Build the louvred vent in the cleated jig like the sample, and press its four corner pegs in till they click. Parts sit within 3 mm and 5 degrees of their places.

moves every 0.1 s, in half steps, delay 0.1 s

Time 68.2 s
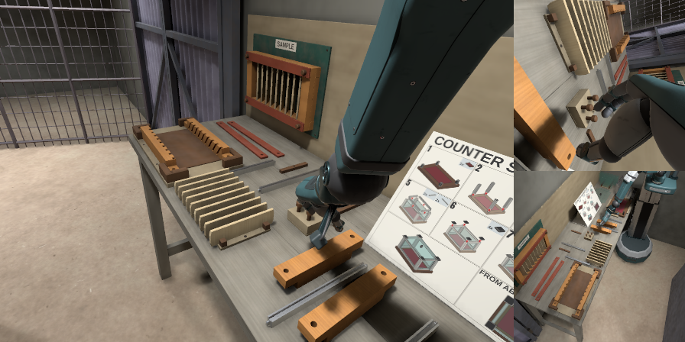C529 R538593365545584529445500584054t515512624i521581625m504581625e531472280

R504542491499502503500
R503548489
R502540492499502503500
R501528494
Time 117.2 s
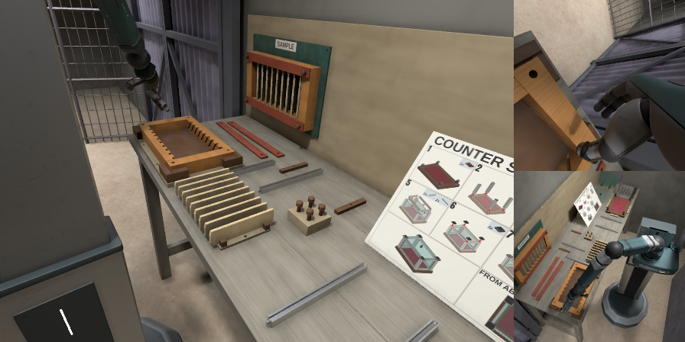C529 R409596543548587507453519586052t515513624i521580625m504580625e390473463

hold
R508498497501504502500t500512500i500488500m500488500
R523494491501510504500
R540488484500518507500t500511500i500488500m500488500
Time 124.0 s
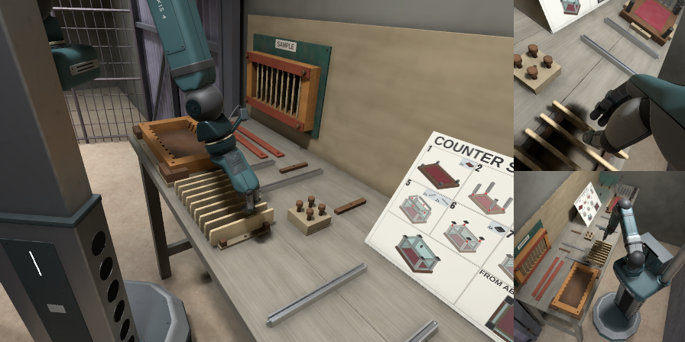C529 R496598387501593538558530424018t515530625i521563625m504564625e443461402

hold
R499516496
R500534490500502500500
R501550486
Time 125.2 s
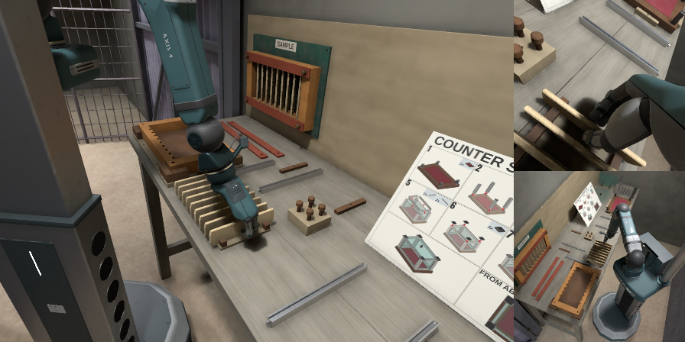C529 R496614384502593538556530423018t515530625i521563625m504564625e447475398

hold
Rt500506500i500496500m500495500
hold
Rt500506500i500496500m500494500
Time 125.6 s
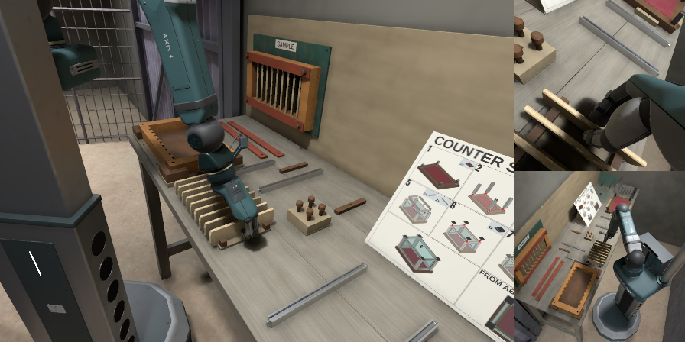C529 R497614384502593538557530423013t515533625i521561625m504561626e447475398

Rt500506500i500495500m500494500
Rt500501500m500494500
Rt500500499i500495500m500494499
Rt500504499i500499500m500498499
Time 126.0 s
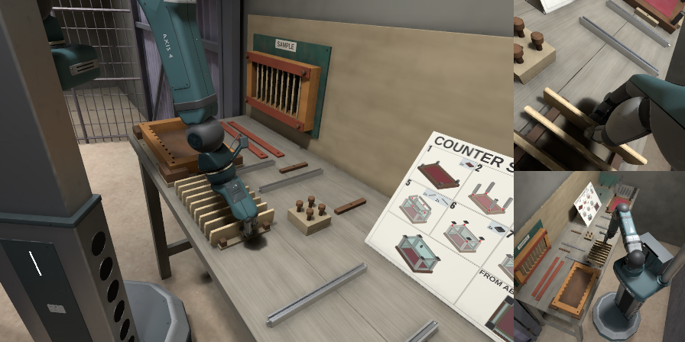C529 R497614384502593538557530423005t515535625i521556626m504555626e447475398

Rt501510498i500498499m501498499
Rt501516496i500496498m501497498
Rt501517494i499492497m501495497
R500496500t501515495m500494497
R500482500
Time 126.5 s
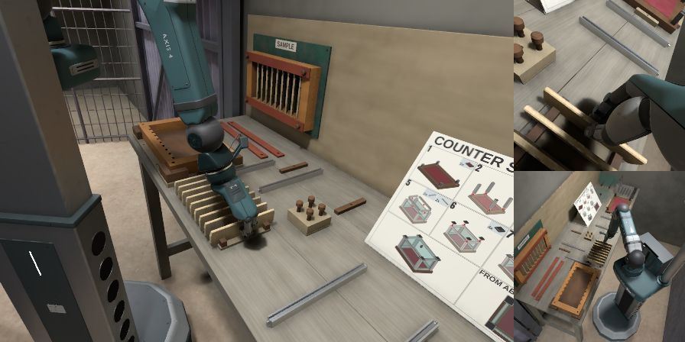C529 R496614384502593538557530423003t515538625i521556625m504556626e447475398

R500462500
R500440502
R496426509
R479432536502500500500
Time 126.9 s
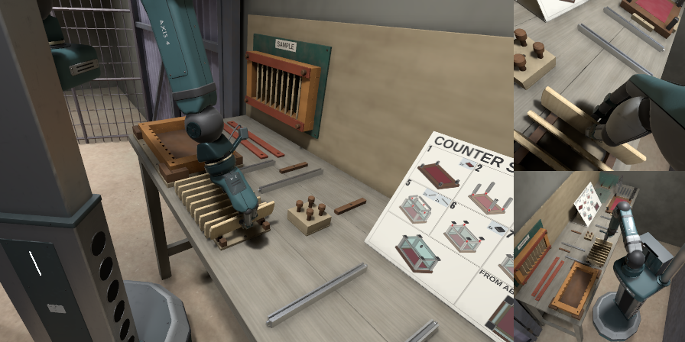C529 R496606384502593537557530423002t515538625i520556625m504555626e445468399

R461446567504502499500
R449462584506502499500
R441474589508500502500
R436480587508500502500
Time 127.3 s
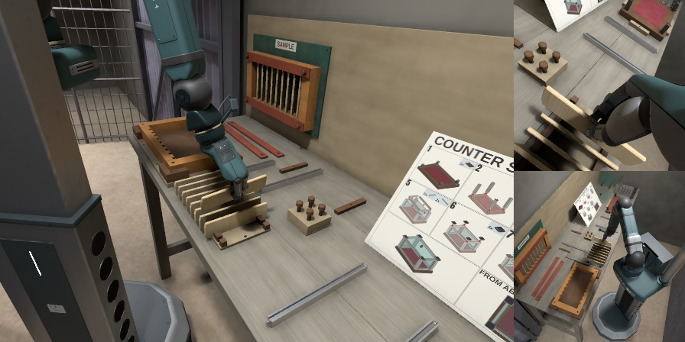C529 R489594396503592540556531423002t515538625i520556625m504555626e441455406

R432480584508502500500
R430480584508502500500
R432480586508502502500
R443482591510502502500
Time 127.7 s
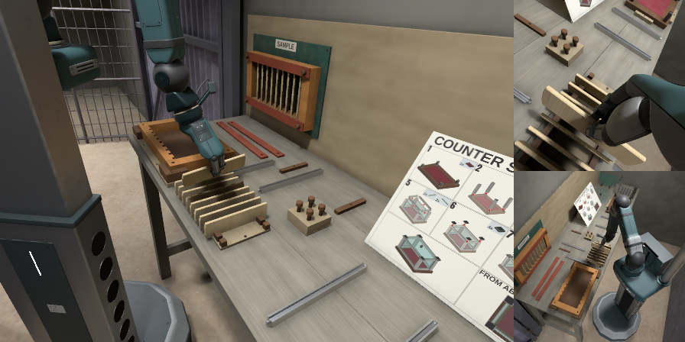C529 R475590413504590544555535425002t515538625i520556625m504555626e438447414

R454484598512502503500
R464488605512500503500
R475490609512500503500
R481492611513500505500
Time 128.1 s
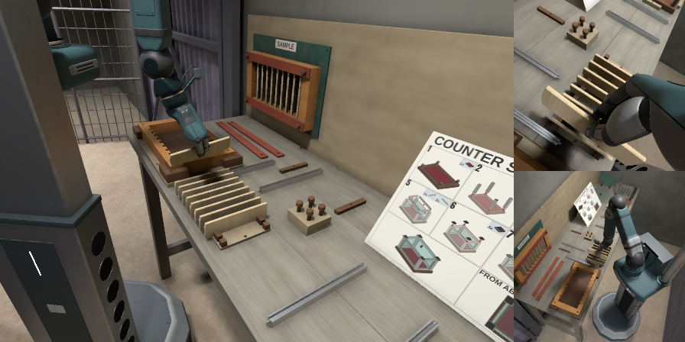C529 R464586433503586551554541427002t515538625i520556625m504555626e436443426

R481492613513498505500
R475494611511498505500
R469494610511498507500
R463494608511498507500
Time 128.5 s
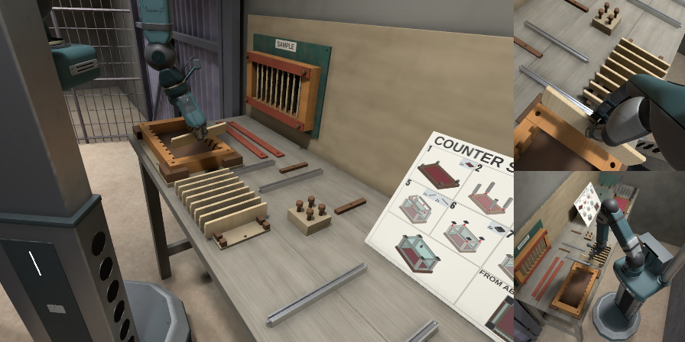C529 R460585455500581558553549431002t515538625i520556625m504555626e434441442

R456492605511498507500
R450494603508498508500
R445494600508498508500
R441498599508498508500
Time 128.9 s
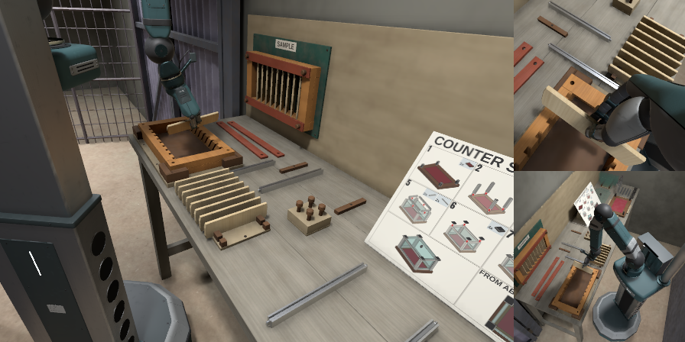C529 R451583476495577564551557436002t515538625i520556625m504555626e428440457

R439504598506498510500
R439510598506498510500
R441514597504496509500
R442520595504496507500
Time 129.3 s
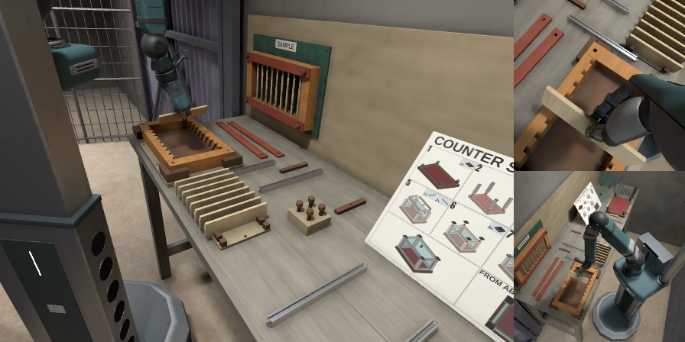C529 R439584496489573567548563439002t515538625i520556625m504555626e420440471

R442526593504496507500
R447538582502498507500
R453548565502498507500
R469546544
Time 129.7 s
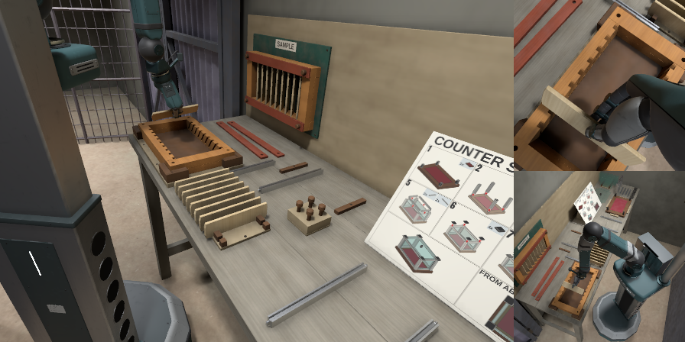C529 R427589515484571569546567442002t515538625i520556625m504555626e413446485

R482536524
R491520510
hold
hold
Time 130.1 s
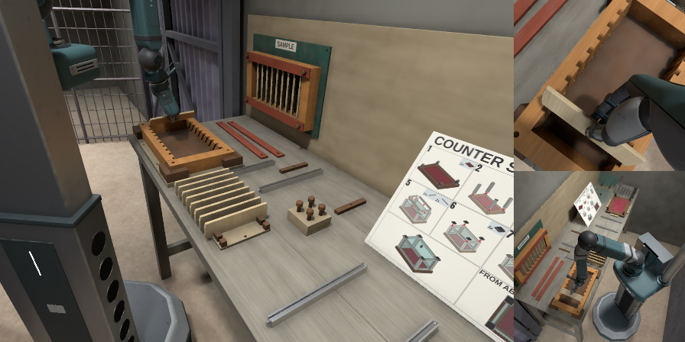C529 R423597521482570569545568442002t515538625i520556625m504555626e411454493

hold
R496512507497498503500
R494524515493496504500
R494528515
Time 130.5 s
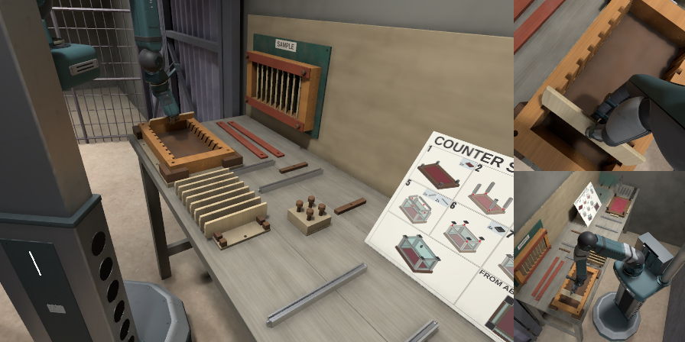C529 R422599522481571568545568442002t515538625i520556625m504555626e411454493

R496522507498500501500
R498516501
R497512503
R497510505
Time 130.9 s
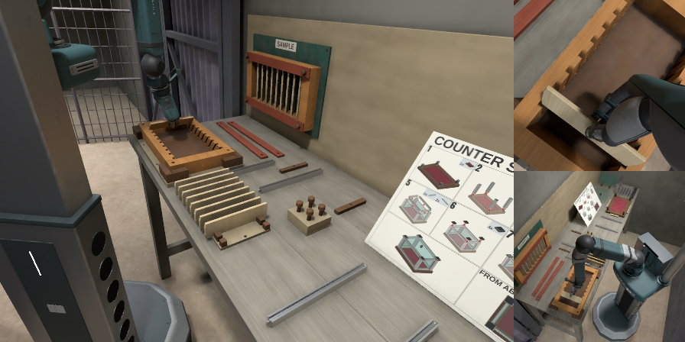C529 R421603523480572566544567441002t515538625i520556625m504555626e411459496

R496508507
R496506507500500500500
R494508507
R494512509502500500500
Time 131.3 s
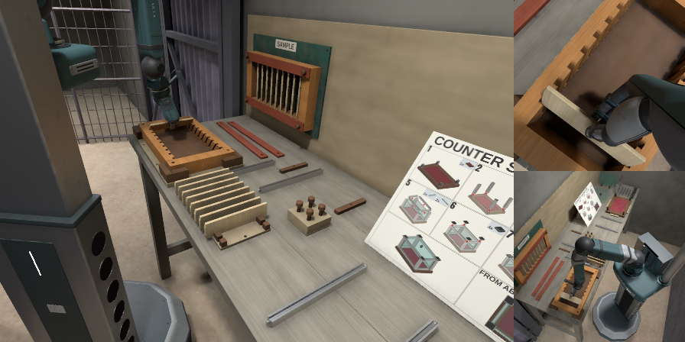C529 R420605525479572566544568441002t515538625i520556625m504555626e411461498

R493516513
R492518515t503513495i500491496
R490522516
R490522516
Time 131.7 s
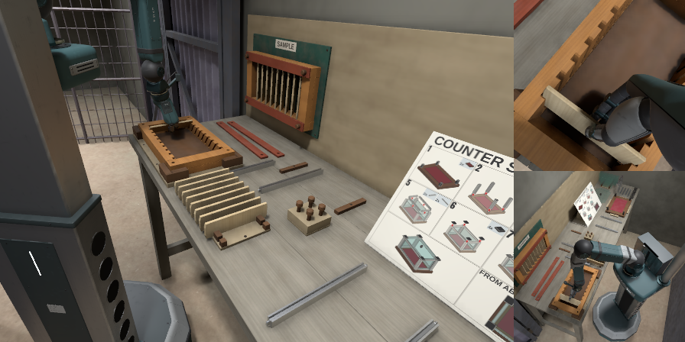C529 R419609528479571567544568441002t515538625i521556625m504555626e410464500

R490520514502500500500
R494512507
hold
hold
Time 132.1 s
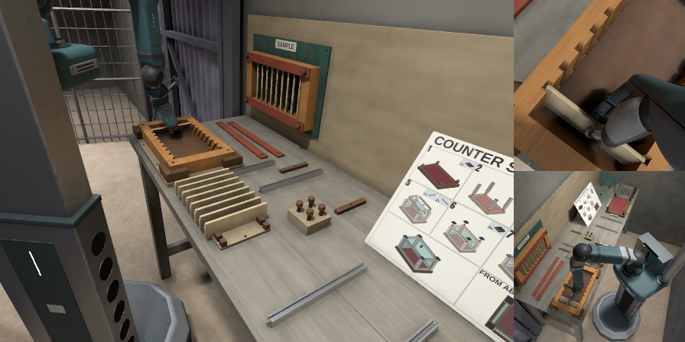C529 R417612530479571568544569442002t516538624i521556625m504555626e409468503

Rt501510497i500494498m500496498
Rt500503499i500498499m500499499
Rt500499500i500501500m500501500
Rt500497500i500503500m500503500
Rt500495500i500505500m500505500
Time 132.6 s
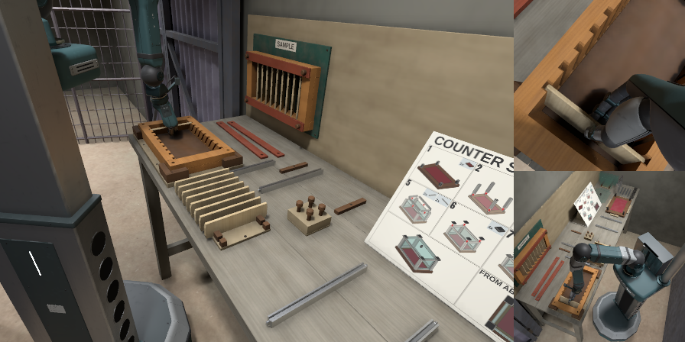C529 R417612530479571568544569442005t515537625i521557625m504556626e409468503

Rt500493500i500508500m500508500
Rt500495500i500504500m500506500
Rm500503500
R500498498
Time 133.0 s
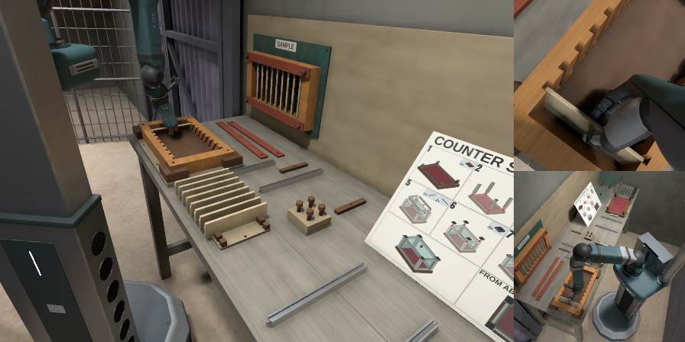C529 R417612530479571568544569442018t515530625i521563625m504564626e409468503

R507484489
R515466479498500500500
R521440472499500498500
R525424463
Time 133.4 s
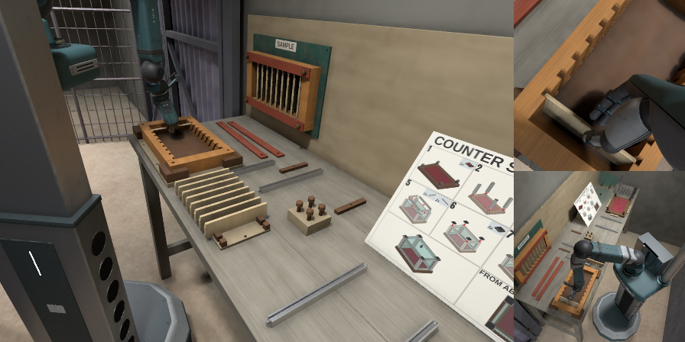C529 R419607527479571567544568441018t515530625i521563625m504564626e410464500

R537432443499500496500
R549452425499500494500
R554466412499502494500
R555472408498504493500
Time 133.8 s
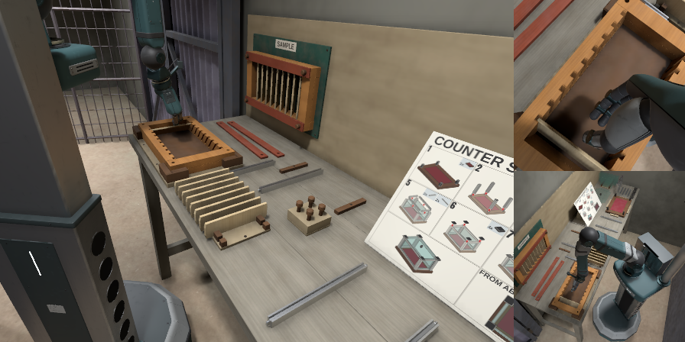C529 R428594514482572567546566441018t515530625i521563625m504564626e414451489

R556476407498504491500
R556482407498504491500
R560488406496502491500
R564492406494502490500
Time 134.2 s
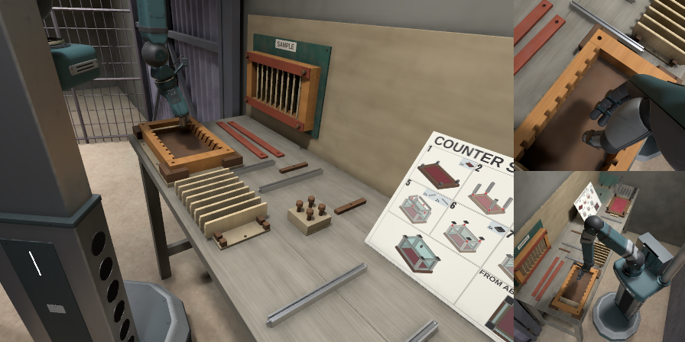C529 R439590495488574566548562439018t515530625i521563625m504564626e423446475

R562496404494502490500
R561498404494504490500
R557500401492504490500
R552500397492502492500
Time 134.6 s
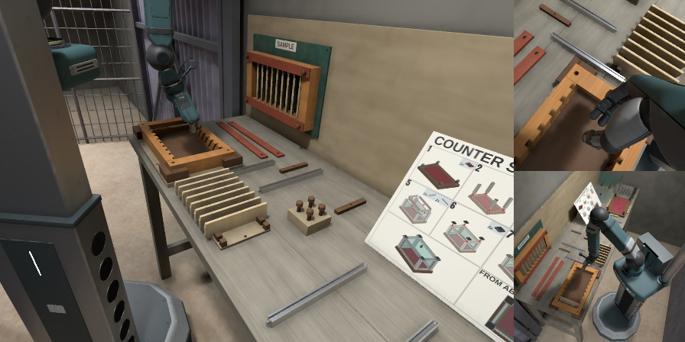C529 R452589475495577563551556435018t515530625i521563625m504564626e432445460

R544500393490502491500
R537500392490502491500
R529500390489502493500
R525502389487502495500
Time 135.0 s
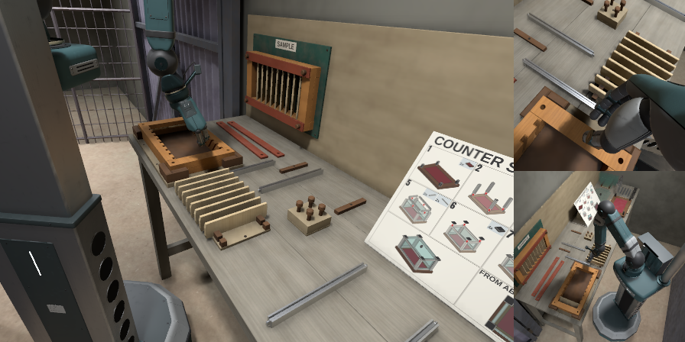C529 R460589454500582558554549431018t515530625i521563625m504564626e438445443

R525504389487500495500
R529506390487500495500
R538508394488500497500
R549512399488500497500
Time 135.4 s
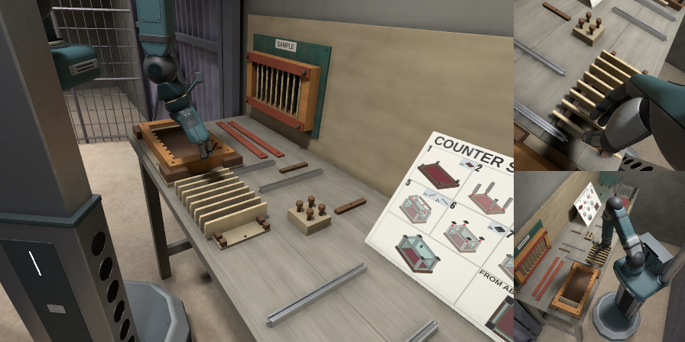C529 R467590431503586550555541427018t515530625i521563625m504564626e439446427

R558516405490498498500
R563518410490498498500
R567518411492500498500
R563520410492500498500
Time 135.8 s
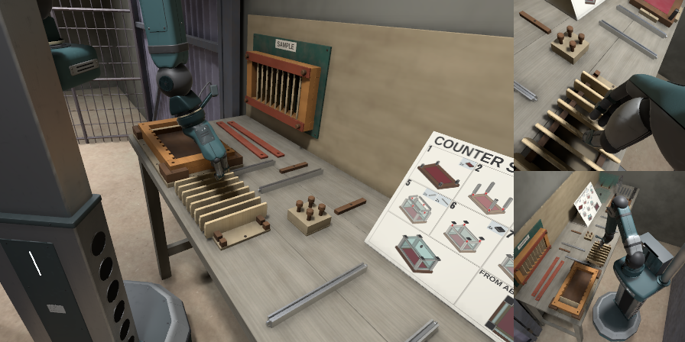C529 R479594412503590544556535425018t515530625i521563625m504564626e441450415

R554518412492498500500
R546514421492498500500
R534510438
R519508457496500499500
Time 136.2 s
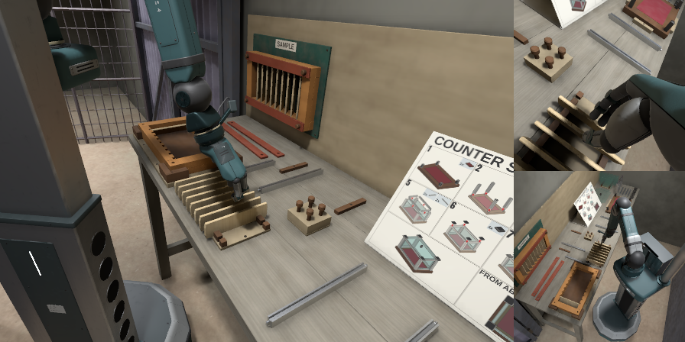C529 R491597395503592540557531424018t515530625i521563625m504564626e442457406

R508504477
hold
hold
hold
R500518500
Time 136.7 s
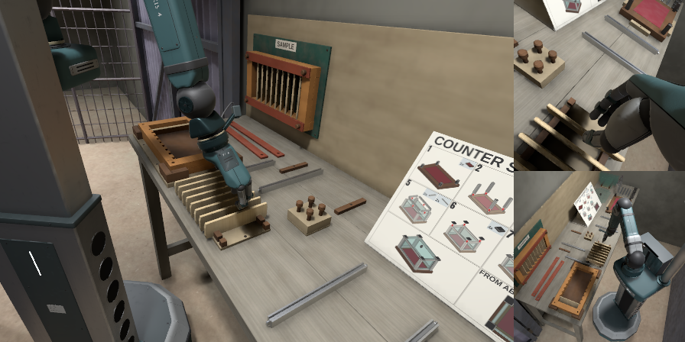C529 R493598391503592539557530424018t515530625i521563625m504564626e443459403

R500536498
R500550498
R500554500
R500546500
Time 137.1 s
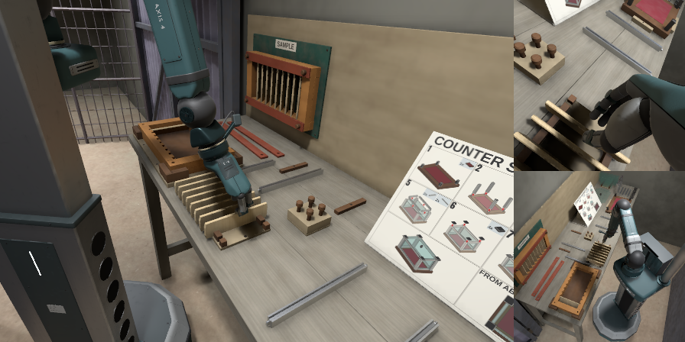C529 R493604391503592539557530424018t515530625i521563625m504564626e445465402

R498534500
R498524500
R498518500
hold
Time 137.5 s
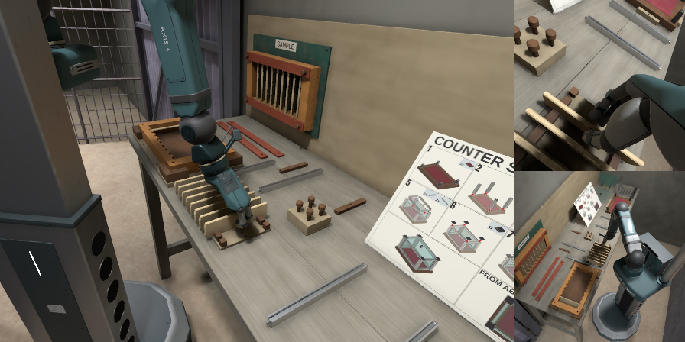C529 R492613391503592539557530424018t515530625i521563625m504564626e448472401

R500502500
R500500500
hold
Rt500506500i500496501m500494500
hold
Rt500506500i500494500m501494500
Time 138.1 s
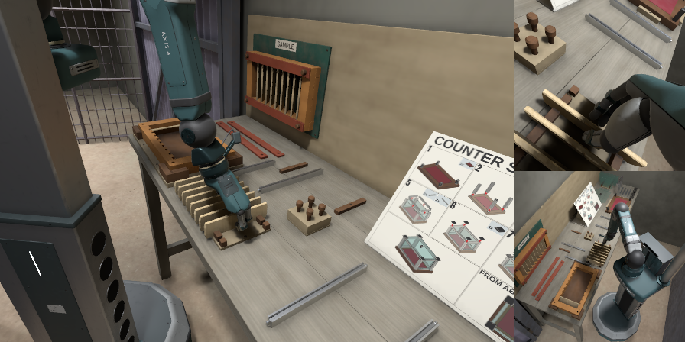C529 R493614391503592538557530423016t515531625i521562626m504563626e448473401

Rt500505499i500492499m501494499
Rt500500499i500493499m500494499
Ri500497500m500494500
Rt500506498i499497498m500499499
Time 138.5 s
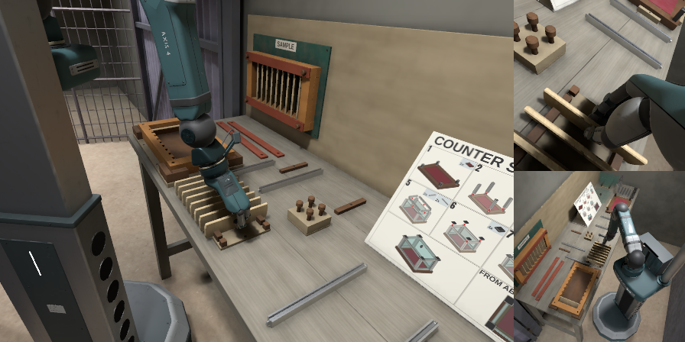C529 R493614391503592538557530423005t515535625i522555626m504555626e448473401

Rt501513497i499496498
R500496500t501517495i499493497m500499498
R500482500t501514496m500496498
R500464500i499491497
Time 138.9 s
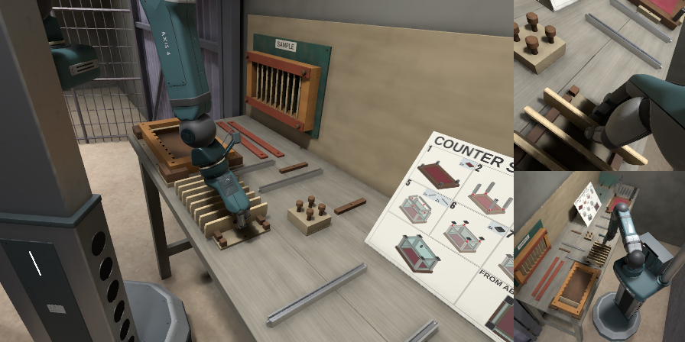C529 R492614391503592538557530423003t515537624i521555625m504556625e448473401

R500442502
R496428509
R479430534502500500500
R463442559504500501500
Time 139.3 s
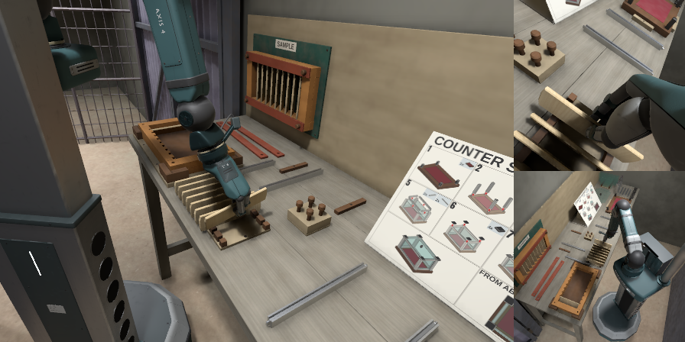C529 R492603391503592538557530423002t514538624i521555626m504555625e444463402

R451460576506502499500
R442472585508502500500
R436476583508502502500
R435476581508502502500
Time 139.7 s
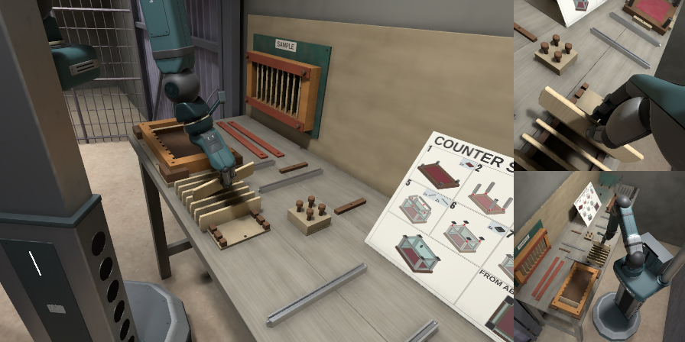C529 R482593406504591542556533424002t514538624i521555626m504555625e440452410

R436478583508502502500
R441480589510500502500
R452482595512500503500
R463486602512500503500
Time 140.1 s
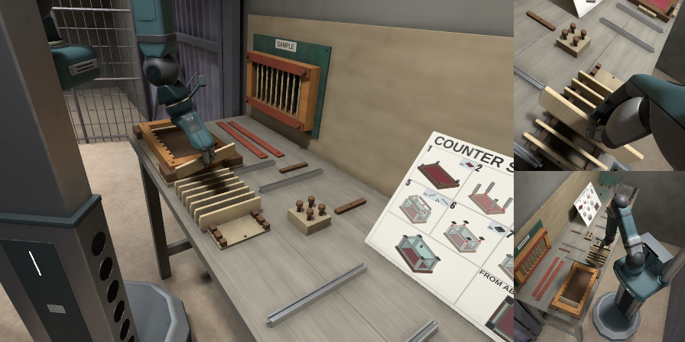C529 R469588423504588547555538426002t514538624i521555626m504555625e437445420

R474488605514500503500
R480490608513500505500
R482492609513500505500
R477494610511498505500
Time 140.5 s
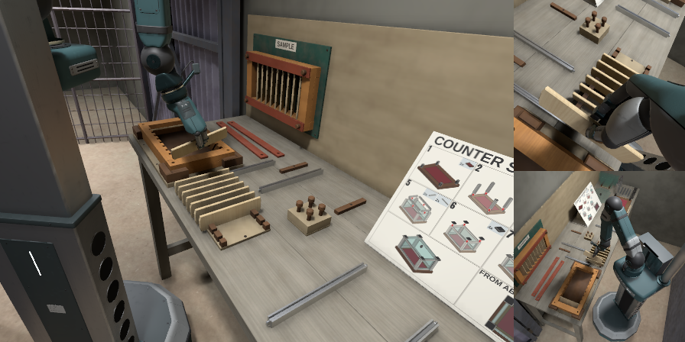C529 R462585444502584555554545429002t514538624i521555626m504555625e436442434

R470492608511498507500
R464492606511498507500
R458492603511498507500
R453494600508498508500
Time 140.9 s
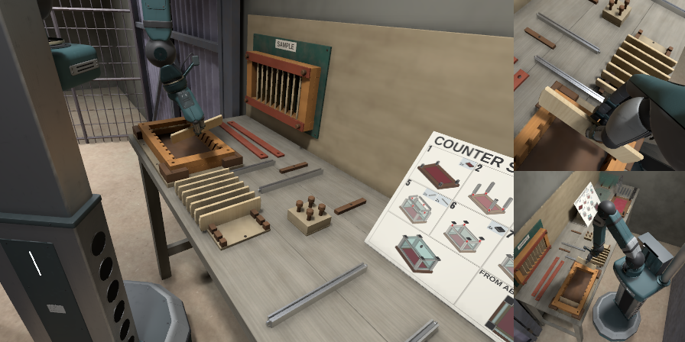C529 R456584465498579561553553433002t514538624i521555626m504555625e432440449

R449498599508498508500
R445502598508498508500
R441508597506498510500t503512496
R442512595506498510500
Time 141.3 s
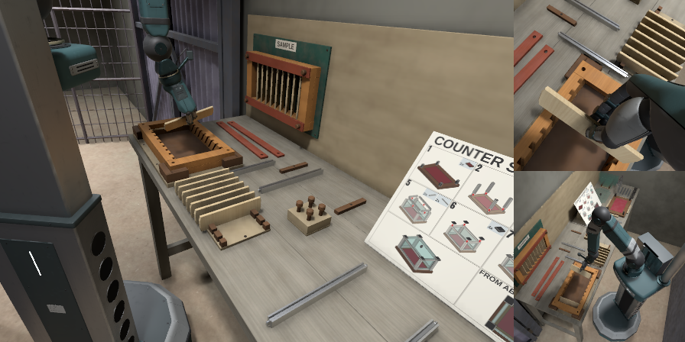C529 R446583485493575566550560437002t514538624i521555626m504555625e425440463

R442520593504498509500
R441528589504496507500
R447540576502496507500
R456548561503498505500
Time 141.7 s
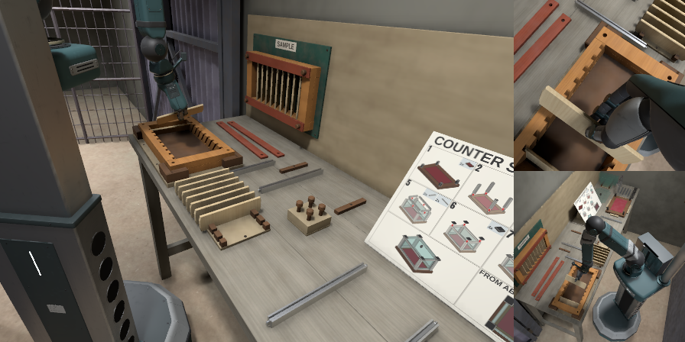C529 R434587504487572568547565440002t515538624i521555626m504555625e418444478

R472544540
R484534523502500500500
R492518508
R495506503500500500500
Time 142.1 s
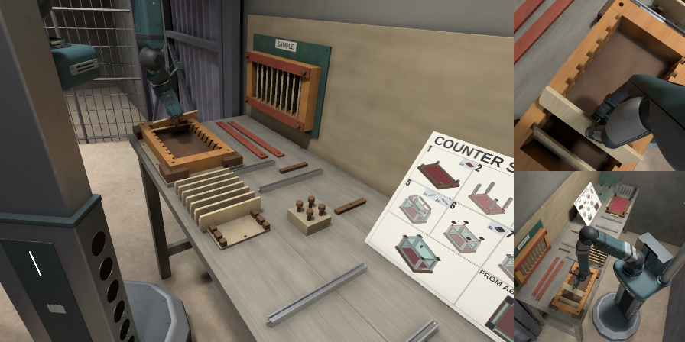C529 R428596513484571569546567442002t515538624i521555626m504555625e416452488

hold
hold
R501504502495498503500
R501506506492498506500
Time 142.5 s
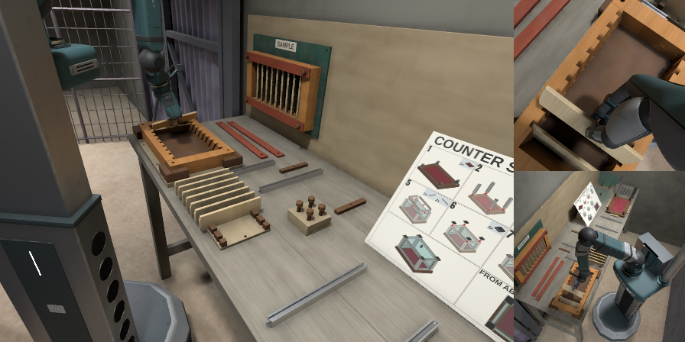C529 R427597514484571569546567442002t515538624i521555626m504555625e416453489

R498508508490498508500
R498510508488496507500
R499512506488496507500
R498516508490498508500
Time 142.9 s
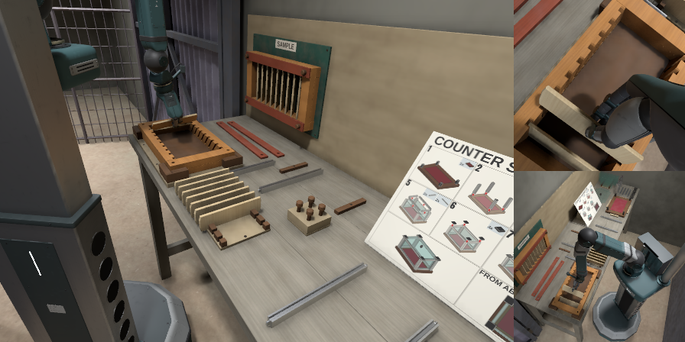C529 R427599515479574563544565438002t515538624i521555626m504555625e416454490

R499518506
R497516503
R497514503
R497512503
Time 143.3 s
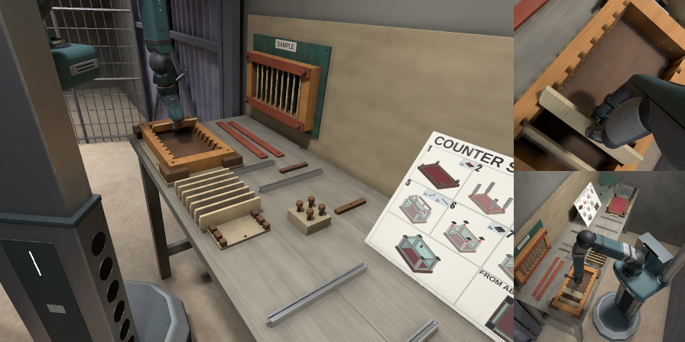C529 R426602516476577560542564435002t515538624i521555626m504555625e416457492

R497508505
R497506505
R497508505
R496510507
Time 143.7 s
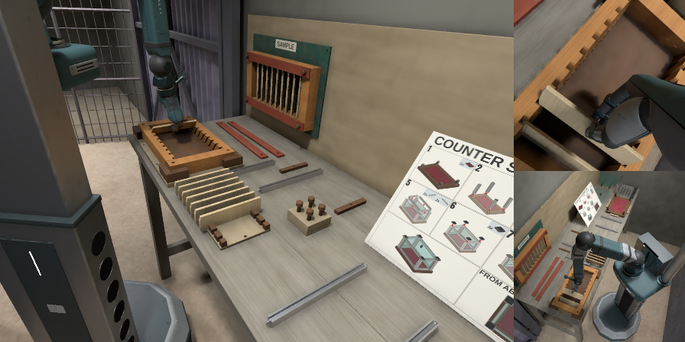C529 R425604517476576560542564435002t515538624i521555626m504555625e416459493

R495512511
R493514513
R491520512
R490522514
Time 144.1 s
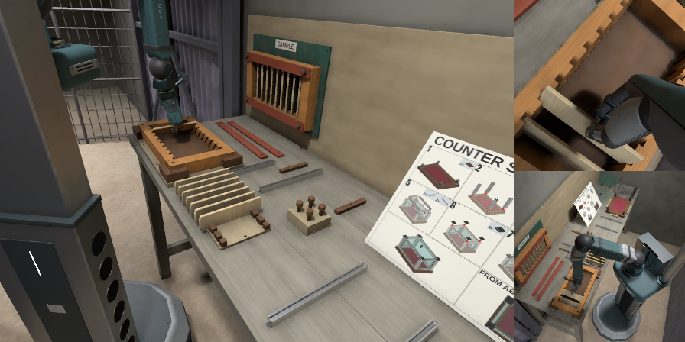C529 R424607519476576560542564436002t515538624i521555626m504555625e415461495

R490522516500500500500
R491518512
R494510507
R498504501
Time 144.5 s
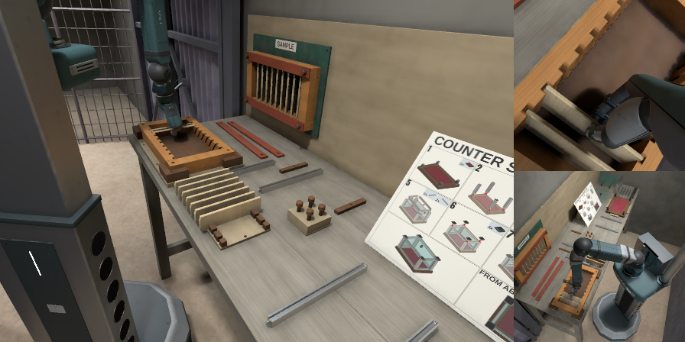C529 R422611522476576560542564436002t515538624i521555626m504555625e414466499

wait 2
Rt501508497i500493497m500497498
Rt500503499i500498499m500499499
Rt500499500i500501500m500501500
Rt500497500i500503500m500503500
Rt500495500i500505500m500505500
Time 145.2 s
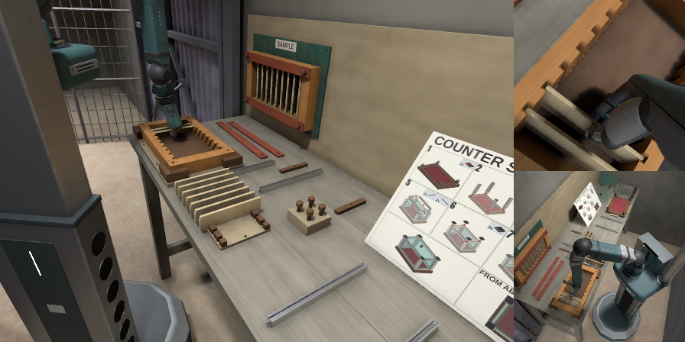C529 R422612522476576560542564436005t515536624i521556626m504556625e414466499

Rt500493500i500508500m500507500
Rt500496500i500506500
Ri500503500
R500498498
